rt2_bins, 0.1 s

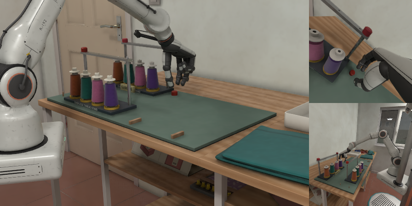R 627 445 72, 0 0 -100, 78 63 0, 37, tips 21 37 176, 34 95 178, 9 96 178, -14 57 94, -31 55 84. Base. Camera 281 -1173 466, 15 95 -28, 99 -17 -3

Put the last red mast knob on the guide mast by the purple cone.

0 127 132 123 128 128 129 186 128 128 128 128 128 128 128 128 128 128 128 128 128 128 128 128 128 128
